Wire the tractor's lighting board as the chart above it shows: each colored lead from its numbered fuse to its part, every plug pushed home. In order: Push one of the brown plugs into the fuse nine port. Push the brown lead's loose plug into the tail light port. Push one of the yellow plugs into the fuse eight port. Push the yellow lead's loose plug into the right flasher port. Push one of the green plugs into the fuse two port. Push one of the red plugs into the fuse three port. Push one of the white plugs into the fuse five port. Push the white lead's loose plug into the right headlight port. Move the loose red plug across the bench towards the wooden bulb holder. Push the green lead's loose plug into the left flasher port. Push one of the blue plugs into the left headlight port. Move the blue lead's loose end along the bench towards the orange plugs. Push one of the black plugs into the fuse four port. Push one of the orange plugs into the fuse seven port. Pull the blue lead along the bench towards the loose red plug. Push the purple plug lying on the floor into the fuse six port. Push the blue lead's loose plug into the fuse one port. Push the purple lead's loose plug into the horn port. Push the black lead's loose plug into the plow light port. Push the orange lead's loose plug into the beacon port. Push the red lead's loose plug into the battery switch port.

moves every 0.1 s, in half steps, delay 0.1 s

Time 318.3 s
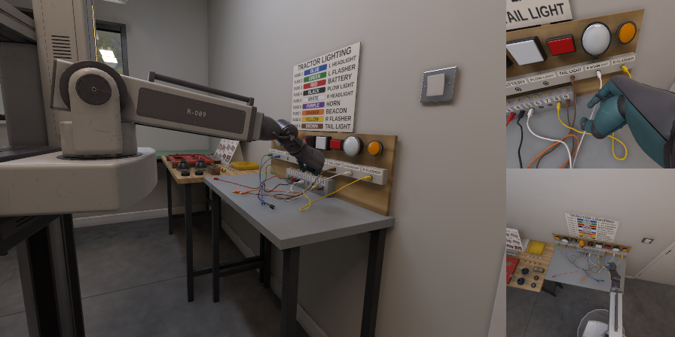C509 R550540483498572569600504499010t515528622i515568623m506537586r491532578l482532570e502501434

R467512519502462497500
R466512520502462497500
R465512522501460496500
R462512523501460496500
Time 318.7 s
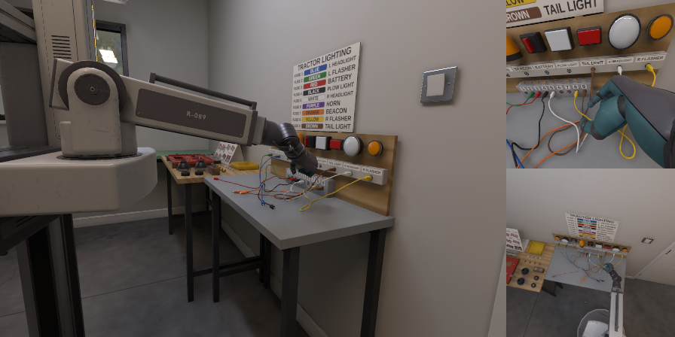C509 R541542488481572567596501527011t515527622i515568623m506537587r491532578l482532570e503504433

R462512523502462497500
R461512524502462497500
R463512525502460497500
R463512525501460498500
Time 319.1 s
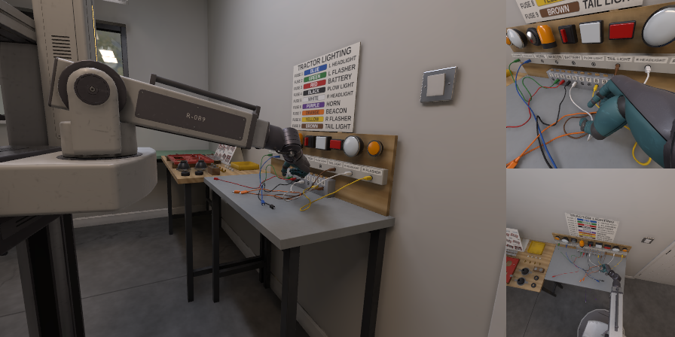C509 R532545493466572560585497552011t515527622i515568623m506537587r491532578l482532570e506507434

R461514524501462498500
R461514524499462497500
R461514524501462496500
R463514525502460497500
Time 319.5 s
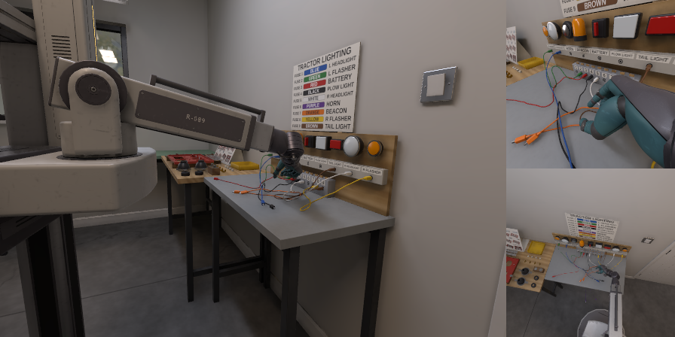C509 R523548497453573549568495573011t515527622i515568623m506537587r491532578l482532570e509510439

R461514524501460498500
R463514525499462497500
R463516525501462496500
R464516524502462497500
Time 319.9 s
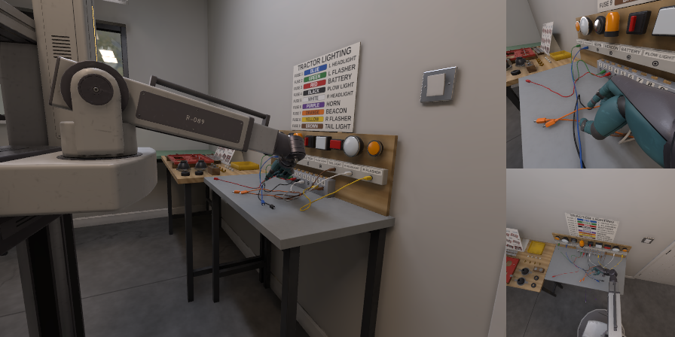C509 R515551502444574537548493588011t515527622i515568623m506537587r491532578l482532570e512512444

R465516522501462498500
R467518523499462497500
R467520523501462496500
R469520520501464496500
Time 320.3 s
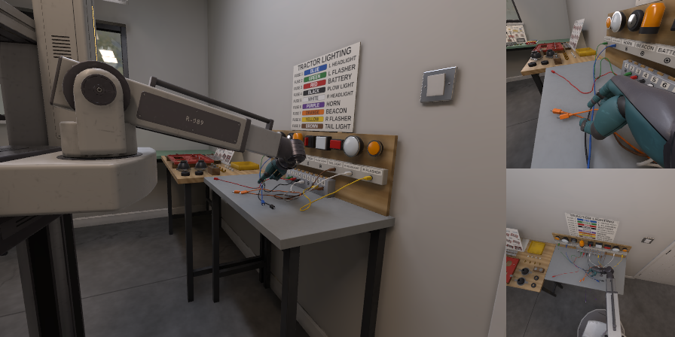C509 R507555506438576520521491597011t515527622i515568623m506537587r491532578l482532570e515515453

R473520518501464498500
R481520513501470498500
R486518510501476498500
R491516506501484498500
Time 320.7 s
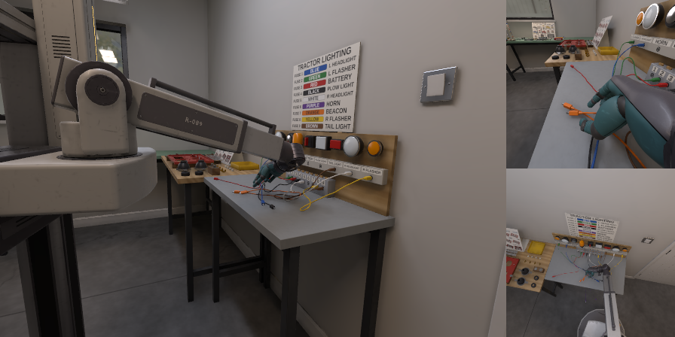C509 R501560510437577505496490599011t515527622i515568623m506537587r491532578l482532570e519520465

R495516504501490498500
R499510502
R501504498500498500500
hold
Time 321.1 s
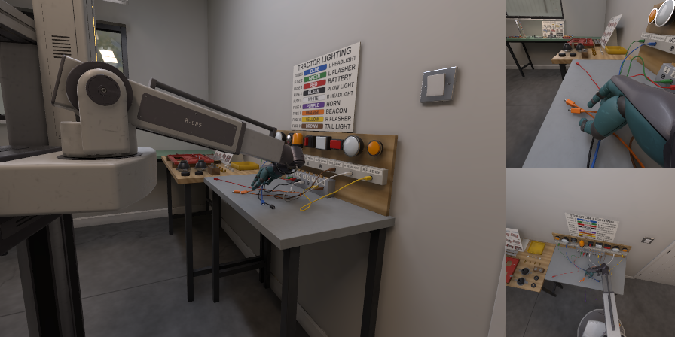C509 R501562510437578502491490599011t515527622i515568623m506537587r491532578l482532570e519522467

hold
R488500504500506490500
R474500509500510483500
R467502509500510478500
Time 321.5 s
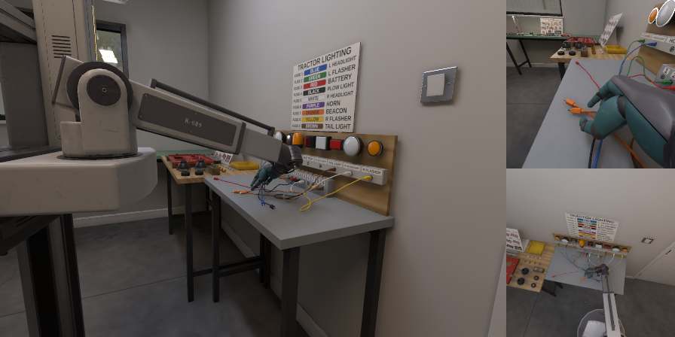C509 R498562511442581504494491599011t515527622i515568623m506537587r491532578l482532570e514520466

R472508509502510477500
R474514509502510477500
R478520507502510480500t500503500i500502500
R483524503502508487500t500506500i500498500
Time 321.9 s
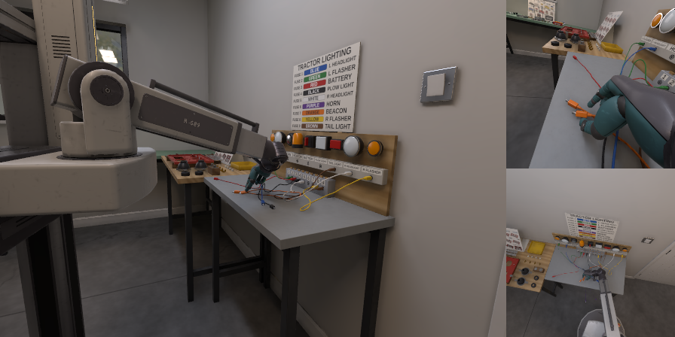C509 R493565513455589508498490600011t515527622i515568623m506537587r491532578l482532570e504518465

R493524500500506493500i500499500
R497516501501502496500t500505500i500498500
R500508500t500505500i500498500
hold
